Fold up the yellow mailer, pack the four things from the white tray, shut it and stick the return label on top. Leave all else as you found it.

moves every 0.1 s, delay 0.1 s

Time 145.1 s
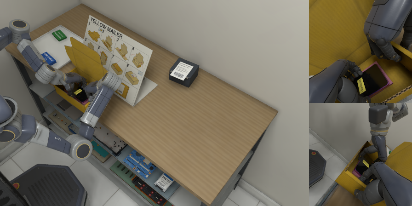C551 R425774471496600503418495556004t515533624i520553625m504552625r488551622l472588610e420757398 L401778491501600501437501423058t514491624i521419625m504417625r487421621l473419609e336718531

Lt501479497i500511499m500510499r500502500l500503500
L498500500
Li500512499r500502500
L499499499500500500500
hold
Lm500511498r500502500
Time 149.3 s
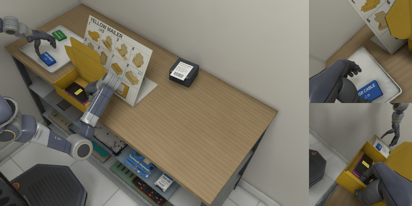C551 R425774472496600503418495556004t515533624i520553625m504552625r487551621l472588610e420757398 L352762553501600500429501430077t515499624i521407626m504407626r487407621l472407608e255698523

Re500501500 L500504553501503500500e514506511
L501503554501503499500e516508512
L501503553501503499500
L499503553501502500500
L499504553501502500500
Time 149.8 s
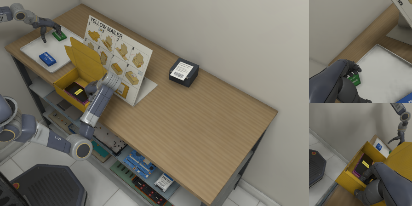C551 R424774472496600503418495556004t515533624i520553625m504552625r487551621l472588610e420757398 L352764583501600500425501434077t515499624i521407626m504407626r487407621l472407608e263702529

L500504553501503500500
L500513540
L500523523501501500500e521514507
L499519509e511509503
Le505506501
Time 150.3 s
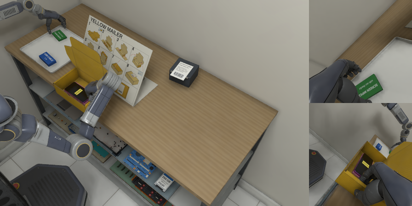C551 R425774472496600503418495556004t515533624i520553625m504552625r487551621l472588610e420757398 L352771606502600500422501437077t515499624i521407626m504407626r487407621l472407608e277711535

hold
Rr500498499
L499500499t500498500i500502500m500502500r500503500l500502501
L499508499t500495500i500504500m500505500r500505500
L499518499i500504500r500504500
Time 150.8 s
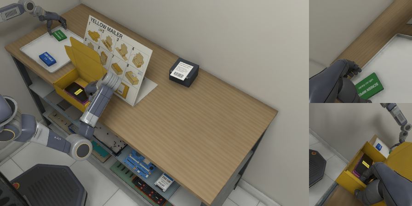C551 R424774472496600503418495556004t515533624i520553625m504552625r487551621l472588610e420757397 L352773607502600501422502437076t515499624i521408626m504407626r487408621l472408608e277712535

L499521499t500496500i500501500m500501500
L499516499t500499500i500501500m500501500
L500509498t500495500i500502500m500502499
Lt500500499i500501500m500501500
L500501498t500499500
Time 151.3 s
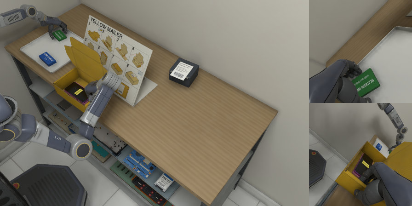C551 R424774472496600503418495556004t515533624i520553625m504552625r487551621l472588610e420757398 L351782608501600501422502437068t515494624i521412626m504412625r487411621l472409609e279718534

hold
Lt500496501i500502500m500502500r500503500l500502501
Lt500494500i500504500m500505500r500505500l500505501
Li500504500r500505500
Li500504500m500505500r500505500l500504500
Lt500495500i500504500m500505500r500505500l500503499
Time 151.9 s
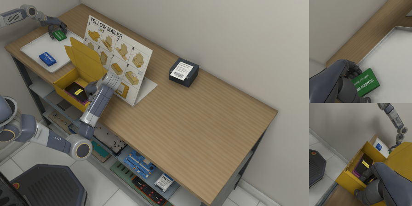C551 R424774471496600503418495556004t515533624i520553625m504552625r487551621l472588610e420757398 L351782608501600501422501437061t515492624i521416626m504416625r487416621l473414610e279718534

Lt500494500i500505500m500505500r500505500l500503499
Li500505500m500505500r500505500l500504500
Li500505500m500505500r500505500l500506500
Lt500499500i500505500m500505500r500505500l500506500
Lt501495500i500501499m500501499r501500500l500505500
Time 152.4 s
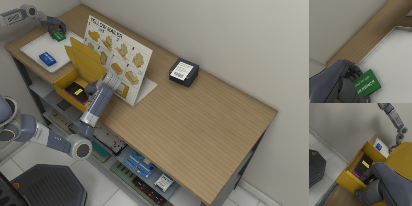C551 R424774472496600503418495556004t515533624i520553625m504552625r487551621l472588610e420757398 L351782608501600501422501437053t515490624i521422626m504422626r487423621l473421609e279718534

Lt501487499i500504499m500501499r500501500
Lt501478498i500507499m500503499
L500500498t501476497i500509499m500505499r500502500
L501488498i500511499m500506499r500503499l500502500e498492501
L501472496i500512498m500507499e494482502
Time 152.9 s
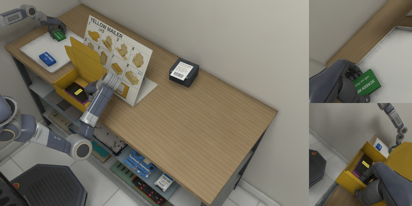C551 R424774471496600503418495556004t515533624i520553625m504552625r487551621l472588610e420757398 L351781607501600501422501437049t515487624i521423625m504423625r487423622l473425609e279718534

L500467482501499500500e483477498
L499473463501498500500e473478492
L499482450500498500500e470480488
L499488445499497500500e474481488
L500491444499497500500e478482488
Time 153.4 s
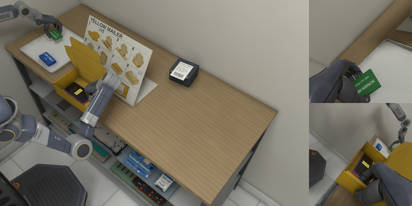C551 R424774471496600503418495556004t515533624i520553625m504552625r487551621l472588610e420757398 L351769591501600502424502435049t515487624i521423625m504423625r487424621l473427609e268707531

L500492444499498500500e483484489
L500492444499498500500
L500492444499497500500
L500492444500497501500
L500492444500497501500
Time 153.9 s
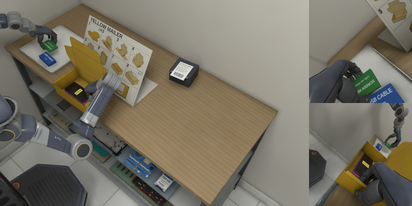C551 R424774472496600503418495556004t515533624i520553625m504552625r487551621l472588610e420757398 L351764562501600501428502431049t515487624i521423625m504423625r487424621l473427609e257699524

L500492444499497500500e495499496
L500492444499497500500e500500500
L505493445499498501500e509503508
L511494446499498500500e523505518
L521496450499498500500
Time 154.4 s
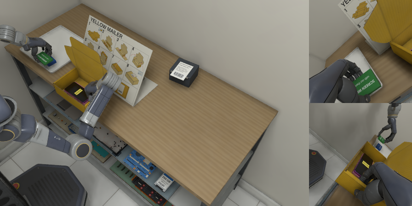C551 R424774471496600503418495556004t515533624i520553625m504552625r487551621l472588610e420757398 L353761532501600501431501427049t515487624i521423625m504423625r487424621l473427609e255700523

L530497454499498501500t499478496
L538499459499498501500
L542501463500498500500e587509526
L543501465500498500500
L543500464
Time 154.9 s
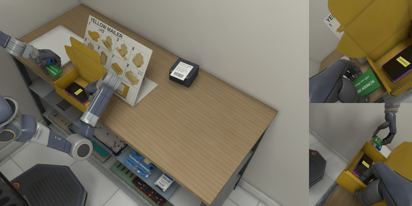C551 R425774472496600503418495556004t515533624i520553625m504552625r487551621l472588610e420757398 L372760510500600501434501425049t514487624i521423625m504423625r487423621l473427609e289705539

L543500464500499500500e579508494
L543501465500498500500e573505487
L541506468e561506483
L536513472500499500500e548511481
L524525484e527514486
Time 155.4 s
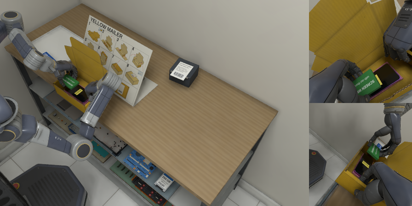C551 R425774471496600503418495556004t515533624i520553625m504552625r487551621l472588610e420757398 L395762492500600500437500423049t514487624i521423625m504423625r487423621l473427609e330710536

L511535497e507517493
L503534503e497516498
L500525502e497511499
L499513501
L499504500
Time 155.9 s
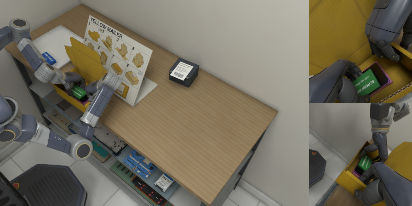C551 R425774471496600503418495556004t515533624i520553625m504552625r487551621l472588610e420757398 L400777490500600500437500423049t514487624i521423625m504423625r487423621l473427609e336717531

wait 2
Lt500487498i500507499m500504499r500502500
Lt500498500i500501500m500501500r500501500
Lt500501500i500499500m500499500r500499500l500499500
Lt500502500i500497500m500497500r500497500l500497500
Lt500502500i500496500m500495500r500495500l500495500
Lt500504500i500492500m500492500r500492500l500491500
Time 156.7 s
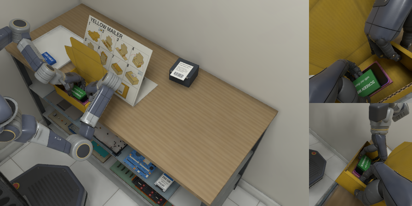C551 R425774471496600503418495556004t515533624i520553625m504552625r487551621l472588610e420757398 L400778491500600501437501422053t514491624i521422625m504422625r487422621l473426609e336717531

Li500490500m500490500r500493500l500490501
Lt501501500i500491500m500491500
Li501494500r500498500l500497500
Li501500500l500497499
L498494499t500499500i500502500m500498501
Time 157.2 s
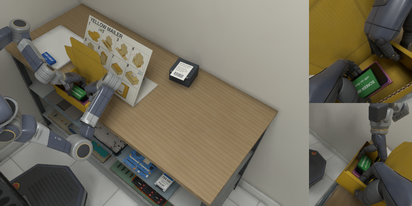C551 R425774471496600503418495556004t515533624i520553625m504552625r487551621l472588610e420757398 L400778491500600501437500423067t515494624i521411625m504412625r487414621l473414610e336717531

L497476497i500503500m500502500
L493462499m500503500e498483505
L484459505m500503500e488480510
L473467514e472482516
L462482524500501500500e452489519
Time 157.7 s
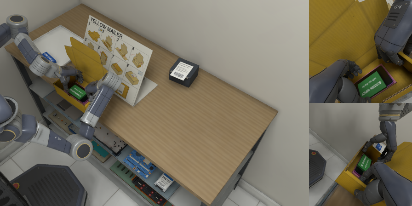C551 R425774471496600503418495556004t515533624i520553625m504552625r487551621l472588610e420757398 L397765491500600500437500423065t515493624i521413625m504413625r487413621l473411609e334712534

L456494531e437492518
L454498533500501500500e426495513
L454499534500502500500e419492504
L456500535e415491495
L459501538500502500500e415490483
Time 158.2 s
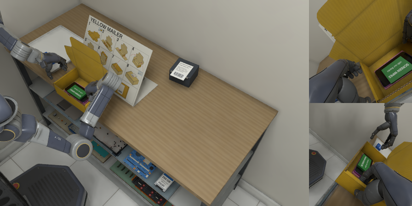C551 R425774471496600503418495556004t515533624i520553625m504552625r487551621l472588610e420757397 L375760507501600500435501424064t515493624i521414625m504413625r487413621l473411609e299707541

L464503542500502500500e421490474
L469505546501502500500e434489470
Rt499521492i500485493m500495497 L475507549501503500500
L479508551501504500500
Ri499487494 L481508552501503499500
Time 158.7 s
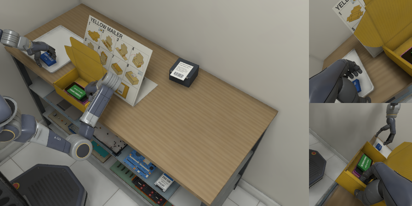C551 R424774471496600503418495556004t515533624i521553625m504552625r487551621l472588610e420757398 L356762531500600501431501427064t515493624i521414625m504413625r487413621l473411609e261701527

Ri497489496m501496499 L483512545500503499500e486494487
L488521530
Rt498521492i498487494m501496498 L493523516501501500500
L497514505
hold
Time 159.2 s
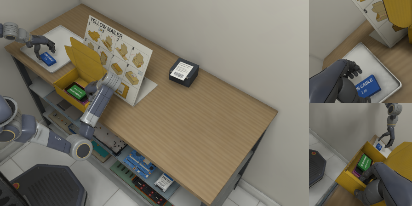C551 R424774472496600503418495556004t515533624i521553626m504552626r487551621l472588610e420757398 L349771551501600501428501431064t515493624i521414625m504413625r487413621l473411609e253702521

hold
hold
hold
hold
L501499499
hold
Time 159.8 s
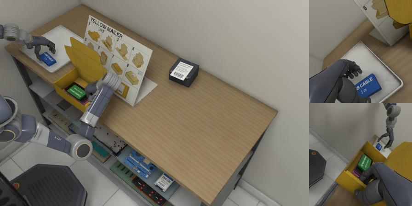C551 R424774472496600503418495556004t515533624i521553625m504552625r487551621l472588610e420757398 L349772552501600501428502430064t515493624i521414625m504413625r487413621l473411609e253703521

hold
hold
L495507504t500499500i500501500m500501500r500501500l500501500
L491516508
L492519506
L497516501
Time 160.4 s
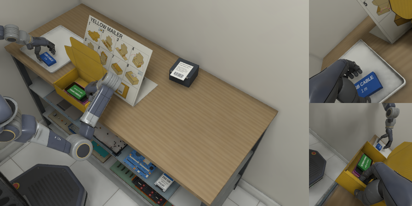C551 R424774472496600503418495556004t515533624i521553625m504552625r487551621l472588610e420757398 L347776554501600501428502430063t515492624i521414625m504414625r487414621l473412609e252705520

L500509499
hold
hold
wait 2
Lt500495500i500505500m500504500r500504500l500505500
Lt500494500i500506500m500505500r500505500
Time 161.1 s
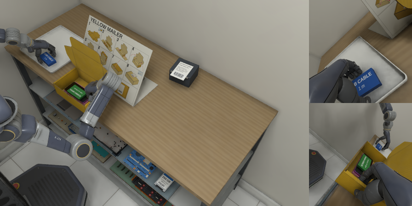C551 R424774472496600503418495556004t515533624i521553625m504552625r487551621l472588610e420757398 L347780554501600501428502430062t515492624i521415625m504414625r487414621l473412609e252708520

Li500505500m500505500r500505500l499505500
Lt500495500i500505500m500505500r500505500l499505500
Lt500496500i500505500m500505500r500505500l500505500
Lt500496500i500505500m500505500r500505500l500505500
Lt500501500i500499500m500505500r500505500l500505500
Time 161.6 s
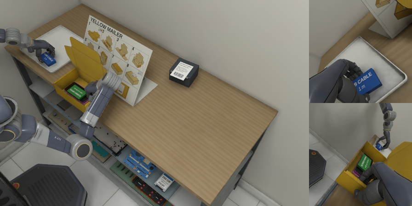C551 R424774472496600503418495556004t515533624i521553625m504552625r487551621l472588610e420757398 L347780554501600501428502430048t515485624i521422625m504422625r487422621l472421609e252708520

Lt500496500i500501500m500501500r500502500
Lt500487498i500505499m500501499
Lt501478497i499510499m500503499r500501500
L499497498m500505499
L500483498t501479496i500512498m500507498r501503499l500502500e500485502
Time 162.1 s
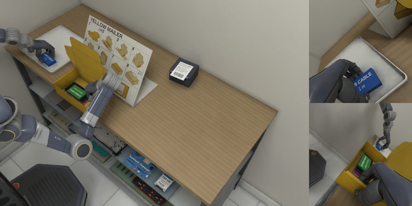C551 R424774472496600503418495556004t515533624i521553625m504552625r487551621l472588610e420757398 L346780554501600501428502430045t516483624i521423625m504423625r487424622l472426609e252708520

L501468495i500513498e500475502
L507466479500499500500t500481496e503481503
L513472463500497500500e507493506
L518479453500497500500e514501512
L520484449499497501500
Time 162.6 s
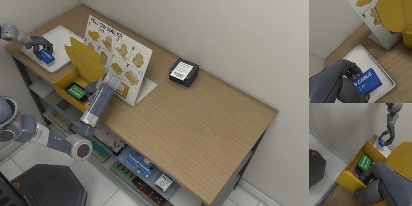C551 R424774472496600503418495556004t515533624i521553625m504552625r487551621l472588610e420757398 L349768546501600501430502429044t516483624i521424625m504424625r488424621l473427609e253701521

L521487449499497501500
L523488450500497500500
L528491451500497500500e560509533
L533494454e577508530
L538497458499498501500e585509523
